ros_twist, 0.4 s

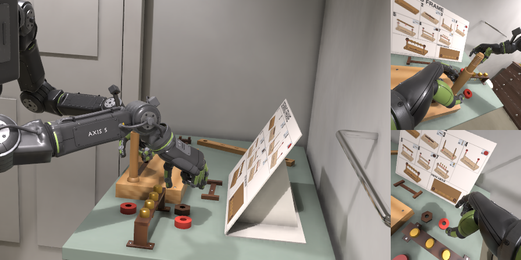R 593 -44 117, -6 36 -93, 99 17 1, 40, tips 15 9 125, 15 84 125, 6 43 75, -10 40 66, -21 39 59. L 422 140 116, 2 -88 -48, -100 -1 -3, 44, tips 15 -18 124, 24 -77 125, 7 -77 125, -10 -41 63, -21 -39 57. Base. Camera 736 -1162 547, -11 96 -25, 99 13 7

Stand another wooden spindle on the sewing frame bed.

right_twist: {linear: {x: 0.000, y: 0.000, z: 0.000}, angular: {x: 0.00, y: 0.00, z: 0.00}}
right_gripper: {position: 0.039}
right_thumb: {thumb_x: 0.000, thumb_y: 0.000, thumb_z: 0.000}
right_index: {index_x: 0.000, index_y: 0.000, index_z: 0.000}
right_middle: {middle_x: 0.000, middle_y: 0.000, middle_z: 0.000}
right_ring: {ring_x: 0.000, ring_y: 0.000, ring_z: 0.000}
right_little: {little_x: 0.000, little_y: 0.000, little_z: 0.000}
left_twist: {linear: {x: 0.000, y: 0.062, z: 0.029}, angular: {x: 0.00, y: 0.00, z: 0.00}}
left_gripper: {position: 0.044}
left_thumb: {thumb_x: 0.000, thumb_y: 0.002, thumb_z: 0.002}
left_index: {index_x: 0.000, index_y: 0.000, index_z: 0.000}
left_middle: {middle_x: 0.000, middle_y: 0.000, middle_z: 0.000}
left_ring: {ring_x: 0.001, ring_y: 0.001, ring_z: 0.003}
left_little: {little_x: -0.001, little_y: 0.001, little_z: 0.005}
cmd_vel: {linear: {x: 0.000, y: 0.000}, angular: {z: 0.000}}
